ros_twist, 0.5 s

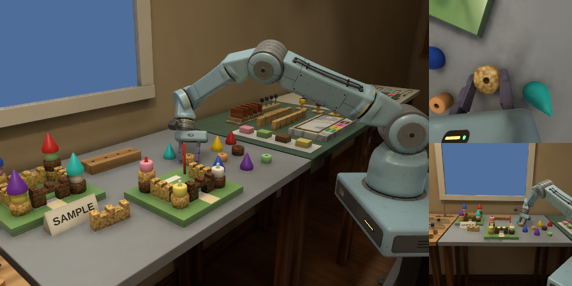R 665 -179 20, 6 50 -86, 99 -13 -1, 40. Camera 609 892 439, -4 -94 -33, -100 4 1

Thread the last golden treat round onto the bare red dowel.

twist: {linear: {x: 0.002, y: 0.021, z: 0.066}, angular: {x: 0.00, y: -0.01, z: 0.11}}
gripper: {position: 0.038}
